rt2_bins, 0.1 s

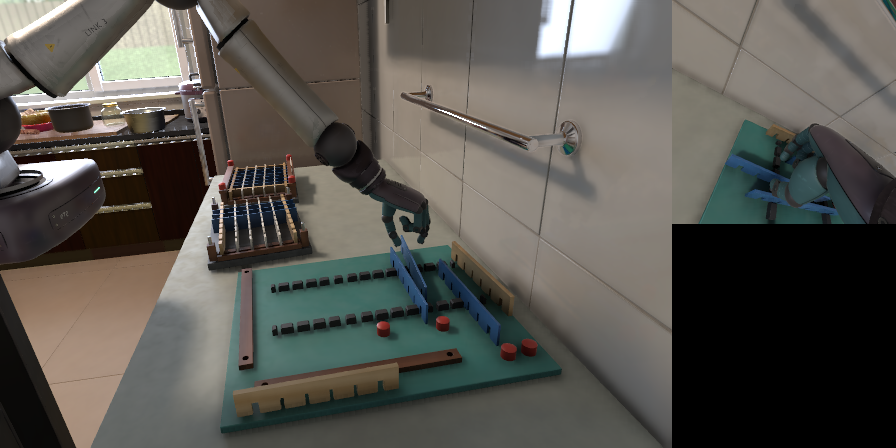R 708 68 75, 9 -1 -100, 97 -21 9, 16, tips 15 25 125, 16 69 125, 6 43 74, -10 40 66, -21 39 59. Base. Camera 490 -651 437, 10 91 -40, 99 -13 -6

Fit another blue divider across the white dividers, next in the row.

0 128 128 123 128 128 128 235 128 128 128 128 128 128 128 128 128 128 128 128 128 128 128 128 128 128
